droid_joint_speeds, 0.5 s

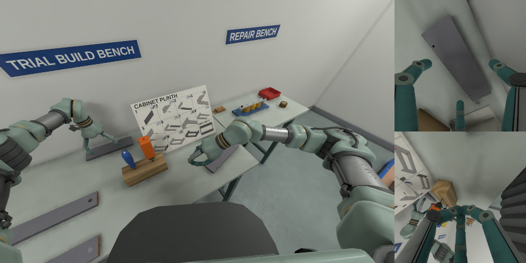R joints 71 42 -84 120 -109 55 61, 413 -6 139, 0 71 -71, -100 4 4, 0, tips 0 -6 146, 7 5 147, -6 5 147. L joints 79 47 -88 51 -118 91 0, 599 469 66, 5 -2 -100, 92 40 4, 120, tips 0 68 147, 59 -34 147, -58 -34 147. Torso joints 443. Base. Camera 110 -5 621, 70 -5 -71, -7 -100 0

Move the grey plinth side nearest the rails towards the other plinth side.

[0.00, 0.00, 0.00, -0.01, 0.01, 0.00, -0.01, 1.00, 0.000, 0.000, 0.000, 0.000, 0.000, 0.000, 0.000, 0.000, 0.000, 0.01, -0.03, -0.02, -0.03, -0.01, 0.02, -0.01, 0.15, 0.000, 0.000, 0.000, 0.000, 0.000, 0.000, 0.000, 0.000, 0.000, 0.000, 0.000, 0.000, 0.000]
